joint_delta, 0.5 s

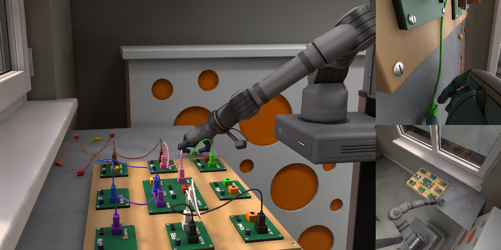R joints -85 63 -61 119 -7 15 41, 463 57 808, 0 -65 -76, 100 -2 2, 12, tips 14 22 90, 14 57 91, 6 36 62. Torso joints 511. Base. Camera 660 1149 1133, -16 -96 -22, -99 16 -1

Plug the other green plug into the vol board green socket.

R507509507504504484505499t500500500i500500500m500500499
